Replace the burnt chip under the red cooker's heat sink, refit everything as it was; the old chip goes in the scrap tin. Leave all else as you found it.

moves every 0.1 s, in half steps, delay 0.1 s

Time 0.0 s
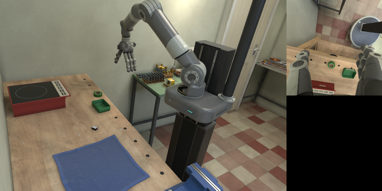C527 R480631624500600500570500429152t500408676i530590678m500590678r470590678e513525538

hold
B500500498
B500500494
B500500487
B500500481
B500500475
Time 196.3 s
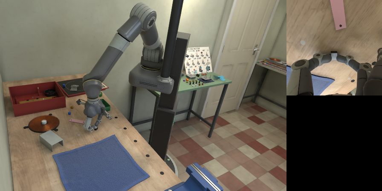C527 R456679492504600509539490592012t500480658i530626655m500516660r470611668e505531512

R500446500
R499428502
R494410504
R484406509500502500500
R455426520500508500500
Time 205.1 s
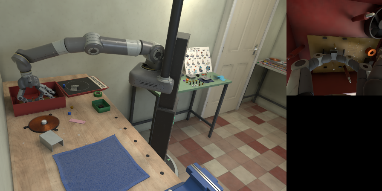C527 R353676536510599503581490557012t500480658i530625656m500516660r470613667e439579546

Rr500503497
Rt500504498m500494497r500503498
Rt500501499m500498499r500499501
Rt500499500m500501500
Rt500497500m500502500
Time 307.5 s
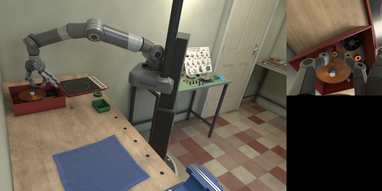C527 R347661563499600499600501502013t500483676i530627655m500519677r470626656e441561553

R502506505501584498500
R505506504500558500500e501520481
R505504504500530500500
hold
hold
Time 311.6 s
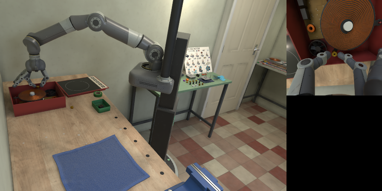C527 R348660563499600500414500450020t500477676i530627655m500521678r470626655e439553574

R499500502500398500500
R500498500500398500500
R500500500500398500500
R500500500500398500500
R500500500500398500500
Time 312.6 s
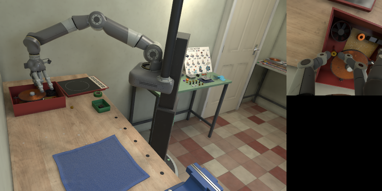C527 R348660563500600499581500442020t500477676i530627655m500521678r470626655e437555587

R499508504500424500500
R500510500500450500500
R499504497500480500500
R500500500
hold
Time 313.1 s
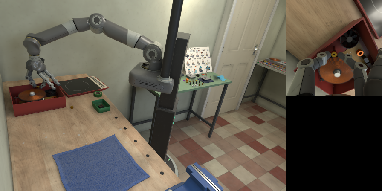C527 R348661563500600499599500489020t500477676i530627655m500521678r470626655e436560595

hold
Rt500512497m500491497
hold
Rt500512497m500491497
Rt500512497m500491497
hold
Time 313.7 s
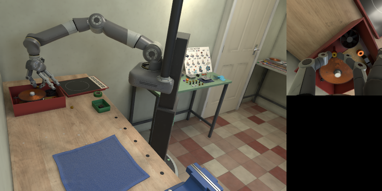C527 R348661563500600499599500488014t500481676i530627655m500518677r470626655e436560595

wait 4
R504502499500526500500
R504504499500554500500
R504506499501580498500e503488469
R504506499501598498500e505478444
R503502497500606500500e507476441
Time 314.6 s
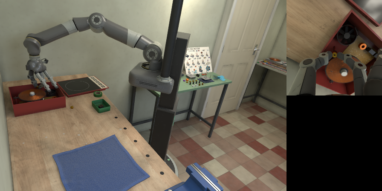C527 R348662564500600500588500453013t500482676i530627655m500518677r470626655e436558592

R503502497500606500500
R501502496500604500500
R501502498500604500500
R501502498500604500500
R501502498500602500500
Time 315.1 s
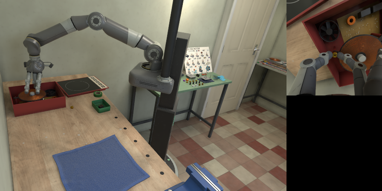C527 R348662564499600500507500400013t500483676i530627655m500519677r470626655e437554582

R501502498500602500500
R499502497500602500500
R499502497500604500500
R498502499500602500500
R498502499500602500500
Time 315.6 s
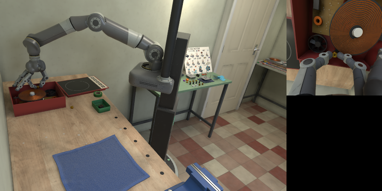C527 R348662564500600501420500440013t500483676i530627655m500519677r470626655e438554575

R498502499499606502500
R498502499499608502500
R499502502500608500500
R499502502500606500500
R499502502500606500500
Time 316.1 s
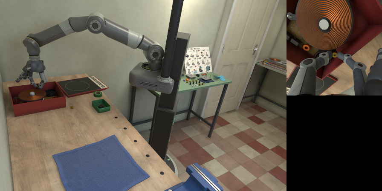C527 R348662563500600500407500537013t500483676i530627655m500519677r470626655e439555569

R497502497500608500500t500505498
R495506496500608500500e502516467
R492506497500608500500
R494506500502608501500m500493498
R493506502502608501500
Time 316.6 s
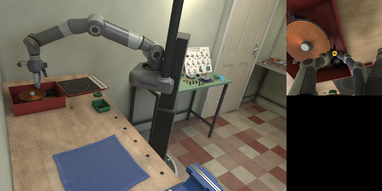C527 R349661563501600499485501599011t500483675i530627655m500517677r470626655e440557561

R493506502502608501500
R494506504502608501500
R496506505502608501500
R498506506502608501500
R497506508500608500500
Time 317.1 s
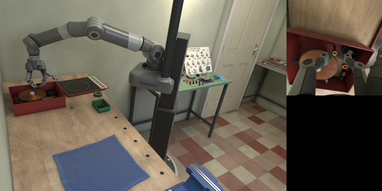C527 R348661562500600499578500563011t500483675i530627655m500518677r470626655e441560554

R499506508501606498500
R501504509501606498500
R502506507503596499500
R504506508503578499500
R504504508500550500500
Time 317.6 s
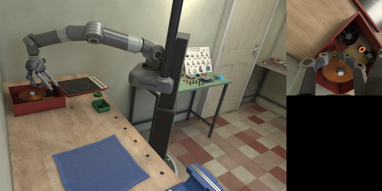C527 R347661562500600499595500468011t500483676i530627655m500517677r470626655e441565549

R505506508500522500500
hold
hold
Rt500495500m500505500
Rt500493500m500504499
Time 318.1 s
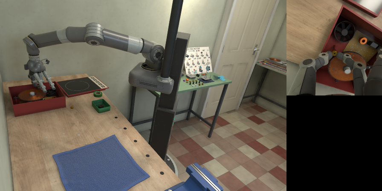C527 R347661563499600499585500447011t500482676i530627655m500517677r470626655e442566547

Rt500493499
Rt500494499m500504500
Rt500497500m500501501
Rt500499501
Rt500502502
Rt500504502m500499501
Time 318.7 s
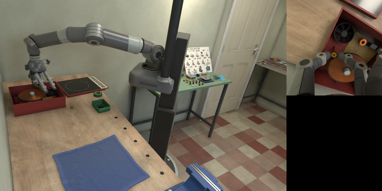C527 R348662563499600500585500447021t500477675i530627655m500521677r470626655e442566547

Rt500505502m500499501
R500500500t500505501
Rt500504500
Rt500502498
R501500498500496500500t500499497m500500499
R501494498500474500500t500495498
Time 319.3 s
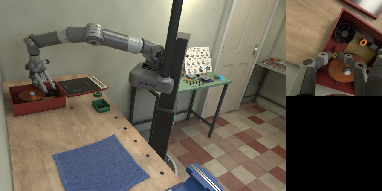C527 R348662564500600500585500448017t500480677i530627655m500520678r470626655e442566547

R501488498500450500500t500495498m500501499
R502490501500424500500
R501496503500402500500t500499500m500500501
R500500500500394500500t500501501m500500501
R500500500500394500500t500502501
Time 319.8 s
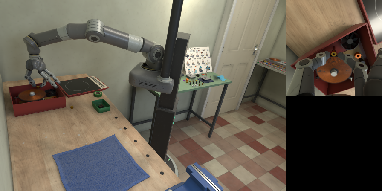C527 R348661563500600500599500512022t500475675i530627655m500521677r470626655e442562551

R500498500500394500500
R499498502500394500500
R500498500500394500500
R500500500500394500500
R500500500500396500500
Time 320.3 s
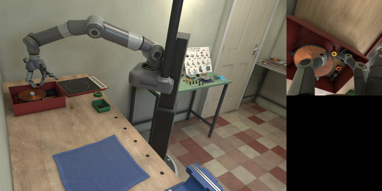C527 R348660563500600500540500592020t500477676i530627655m500521678r470626655e441558558

R500498500500396500500
R502500501501394498500
R502500501500394500500
R500500500500394500500e498492516
R500498500500394500500
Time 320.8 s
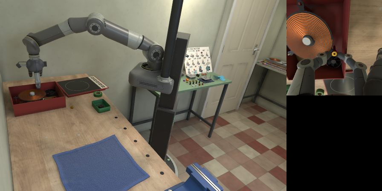C527 R348660564500600500443500582020t500477676i530627655m500521678r470626655e440555564

R501500498500394500500
R502500501500394500500
R501498503501394498500
R499498502500394500500
R500500500500396500500
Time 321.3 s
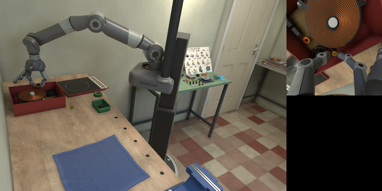C527 R348660563500600501400500493020t500477676i530627655m500521678r470626655e439553570

R500498500500396500500
R500498500500396500500
R500500500500398500500
R502500501501400498500
R502500501501400498500
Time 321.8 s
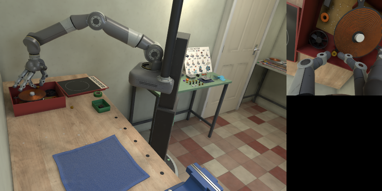C527 R348660563499600500453500412020t500477676i530627655m500521678r470626655e438552577

R500500500500398500500
R499500502500398500500
R500500500500400500500
R500500500500400500500
R500500500500398500500
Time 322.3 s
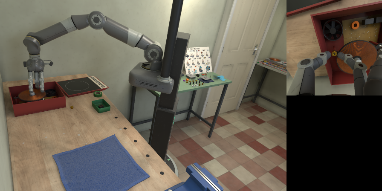C527 R348660563499600500547500412020t500477676i530627655m500521678r470626655e438553583

R500500500500400500500e493518542
R500502500500410500500e490528556
R499506504500428500500
R500508500500452500500
R501504498500480500500
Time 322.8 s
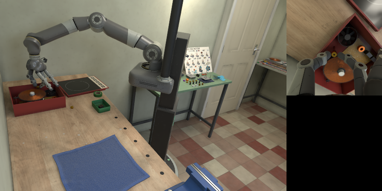C527 R348661564500600500597500475020t500477676i530627655m500521678r470626655e436558593

R500502500
hold
hold
R501500498500500500500t500511497m500491497
hold
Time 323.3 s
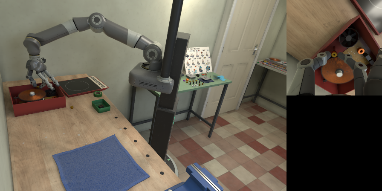C527 R348661563500600500598500479020t500477676i530627655m500521678r470626655e436558593

Rt500511498m500491497
Rt500510498m500491497
Rt500510498
hold
hold
Rm500491496
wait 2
R503504499500524500500
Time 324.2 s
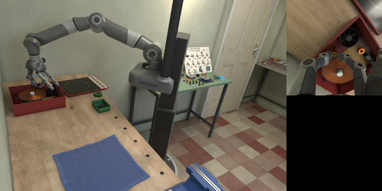C527 R347661564499600500598501479011t500483676i530627655m500517676r470626655e436558593

R503506499500552500500
R504506499499576497500e502492477
R504506499499592497500e504484455
R503506499501598498500e508484450
R503504499500602500500
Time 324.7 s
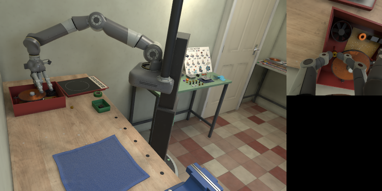C527 R347661564500600500567500426011t500483676i530627655m500517676r470626655e437556588

R503504499500602500500
R503506499500602500500
R503506497500604500500
R501504496498602499500
R501504498498602499500
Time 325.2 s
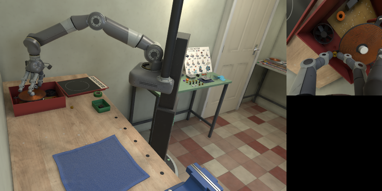C527 R348661564499600500476500403011t500484676i530627655m500518676r470626655e438554580

R501504498500602500500
R501504498500604500500
R499504497500606500500
R499504497500606500500
R498504499500608500500
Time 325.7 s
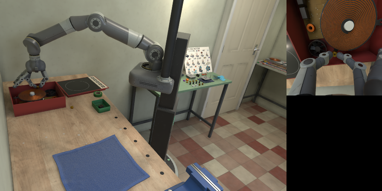C527 R348661564500600501405500468011t500484676i530627655m500518676r470626655e438554574

R498504499500608500500
R498504499500608500500
R499504502500606500500
R499504502500608500500
R498506499500608500500
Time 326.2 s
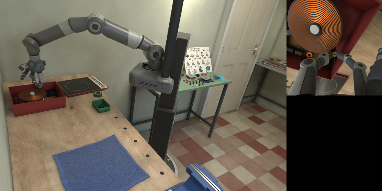C527 R348661563501600500423500564010t500484676i530627655m500518676r470626655e439555568

R499506502502608501500e506510466
R499506502502608501500
R499506502500608500500
R501506504500608500500
R501506504502608501500
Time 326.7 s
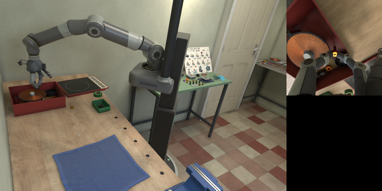C527 R348661563501600499516501599010t500484676i530627655m500518676r470626655e440557560

R501506503502608501500
R503506503501608498500
R503506503501608498500
R503506503500608500500
R503506503500608500500
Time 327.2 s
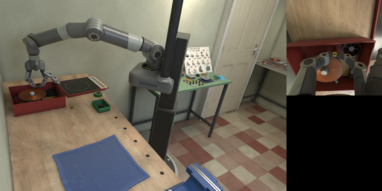C527 R347661563500600499593500537010t500484676i530627655m500517676r470626655e441561554

R503504503501608498500
R504504501501598498500
R504506501500580500500
R504504501500554500500
R504506501501524498500
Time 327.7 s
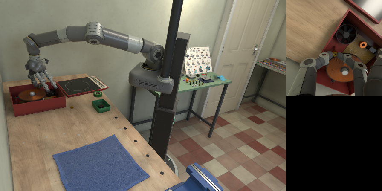C527 R347661563499600499588501453010t500483676i530627655m500517676r470626655e442565548

R504506501
hold
R504506501500502500500
hold
hold
Rt500493499m500504499
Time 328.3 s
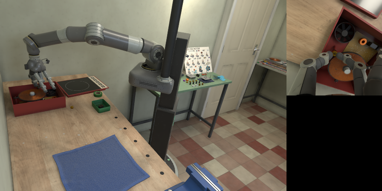C527 R347661563499600500585501448010t500483676i530627655m500516675r470626655e442566547

Rt500495498
Rt500495498
Rt500494499m500505500
Rt500494500
Rt500498501m500502501
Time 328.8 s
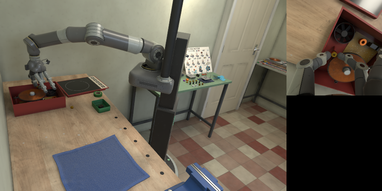C527 R348662563500600500585500447021t500476674i530627655m500521674r470626655e442566547

Rt500501502m500499501
Rt500504502m500498501
Rt500505502m500499501
Rm500500501
Rt500501500m500500501
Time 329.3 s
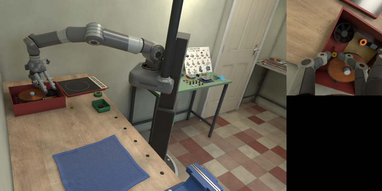C527 R348662563499600500585500447019t500479676i530627655m500521676r470626655e442566547

Rt500498499m500500501
R502498501500498500500t500496498
R502490501500484500500t500495498
R500482500500468500500t500498499
R500480500500466500500t500501501m500499501
R500482500500472500500t500502501
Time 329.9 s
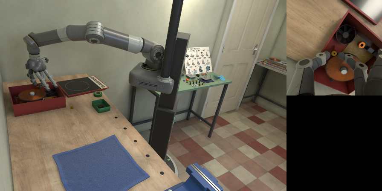C527 R348659563499600500592500462023t500475675i530627655m500522677r470626655e442564548

R499490502500484500500
R500496500
hold
hold
R504478499500490500500t500486498i500498502m500517497r500499501
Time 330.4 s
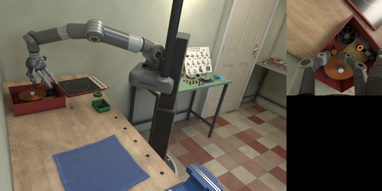C527 R348657563499600500596500471020t500477676i530627655m500521678r470626655e442562549

R510460497501474498500t500485491m500514482
R522466491501444498500t500488484
R535486485501416498500t500495484m500502487
R538496482500402500500t500501489m500494496
R540498483500398500500m500494499
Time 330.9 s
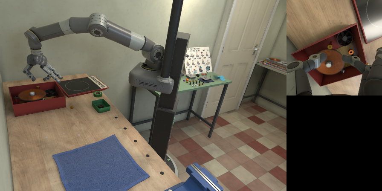C527 R353651561500600500598500522044t500465661i530625657m500532660r470625656e446553549

R540500485501400498500t500502499m500495500
R540500485501400498500t500504501m500495500e522460504
R540500483501398498500t500507501e523460508
R540498483501398498500t500507499i500498502m500494497r500497502
R540498485501400498500t500502500i500500499m500499500r500500501
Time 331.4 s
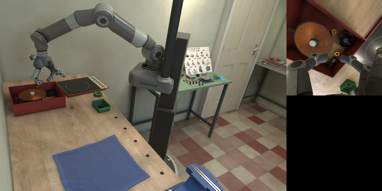C527 R365651556500600501535499594029t500472658i530625657m500524660r470625656e453540550

R540500485501400498500t500501499i500499501m500494498r500499501
R540500483500400500500t500506497i500496504m500487495r500496504
R540498483500400500500t500501500i500501500m500498500r500501500
R540498485500398500500t500500501i500501499m500505502
R540500485500398500500m500509504
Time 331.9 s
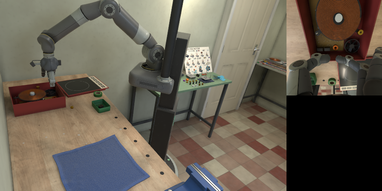C527 R376651552499600501442498581016t500476656i530622659m500515657r470623659e458529556

R540500485502400501500
R540500483500400500500
R540500483501400498500
R540500485500400500500
R540500485500398500500
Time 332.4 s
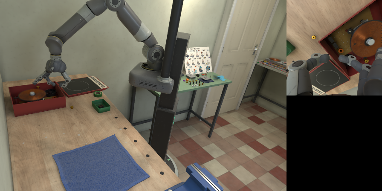C527 R387651547497600500400497496025t500475658i530625657m500523660r470624657e463521565

R540498485500400500500
R540500485500400500500
R538500484500400500500
R540500485499400497500
R538500484499400497500
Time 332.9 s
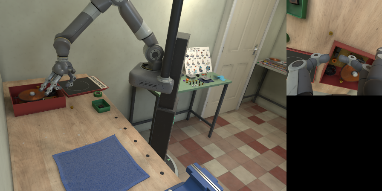C527 R397651543497600498440497420025t500475658i530625657m500523660r470624657e466516573

R538500484500400500500
R540502485500400500500
R540514485498402499500
R533532486498410499500
R520562492500444500500
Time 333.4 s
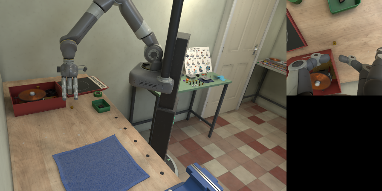C527 R409653538500600496540497408025t500475658i530625657m500523660r470624657e467515581

R508584496500480500500
R503576499e461538479
R500550500
R500522500
R502506501500500500500
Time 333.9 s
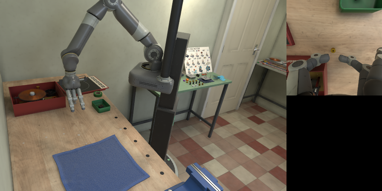C527 R410670537502600497555496417025t500475658i530625657m500523660r470624657e457524579

hold
hold
R499520502
R497542501
R498542499
R500530500
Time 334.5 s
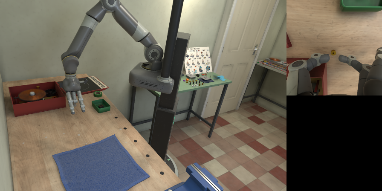C527 R410675537502600497555496417025t500475658i530625657m500523660r470624657e454527578

R502516501
R500504500
hold
hold
Rt500506500m500496500
